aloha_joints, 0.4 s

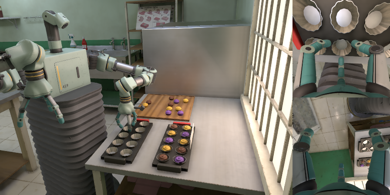R joints 114 69 -87 130 -114 131 127, 331 -322 279, 0 0 -100, 37 93 0, 142, tips 0 -82 147, 71 41 147, -71 41 147. L joints 69 33 -84 126 -147 117 11, 370 115 40, 0 0 -100, 76 -65 0, 60, tips 0 38 146, 33 -19 146, -33 -19 146. Torso joints 339. Base. Camera 1075 -744 623, -52 78 -35, 84 54 -5
[1.202, 0.585, -1.465, 2.197, -2.570, 2.048, 0.188, 0.42, 0.000, 0.038, 0.146, 0.033, -0.019, 0.146, -0.033, -0.019, 0.146, 1.984, 1.208, -1.510, 2.262, -1.995, 2.284, 2.225, 1.00, 0.000, -0.082, 0.147, 0.071, 0.041, 0.147, -0.071, 0.041, 0.147, 0.339, 0.000, 0.000, 0.000]

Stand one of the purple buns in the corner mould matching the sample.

[1.295, 0.716, -1.401, 2.216, -2.449, 2.073, 0.066, 0.31, 0.000, 0.030, 0.145, 0.024, -0.014, 0.145, -0.024, -0.014, 0.145, 1.986, 1.205, -1.509, 2.262, -1.994, 2.286, 2.226, 1.00, 0.000, -0.082, 0.147, 0.071, 0.041, 0.147, -0.071, 0.041, 0.147, 0.338, 0.000, 0.000, 0.000]
